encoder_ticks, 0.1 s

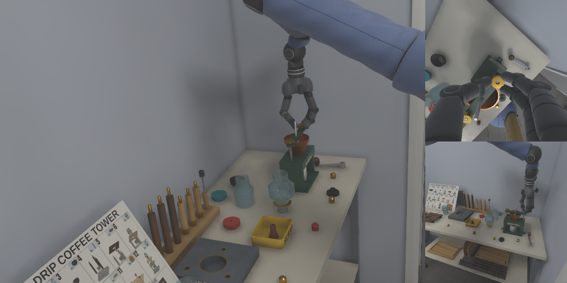R joints 120 33 101 90 62 25 -48, 373 -969 988, -1 0 -100, -98 -20 1, 17, tips 0 -20 176, 15 19 177, -15 19 178. Torso joints 685. Base. Camera 506 687 1620, 11 -92 -37, -99 -6 -13
3412,2418,3195,3071,2750,2334,1502,17,0,-20,176,15,19,177,-15,19,178,685,0,0,2048

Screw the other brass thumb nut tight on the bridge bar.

3455,2422,3221,3081,2685,2358,1775,2,0,-12,173,15,13,175,-15,11,176,685,0,0,2048
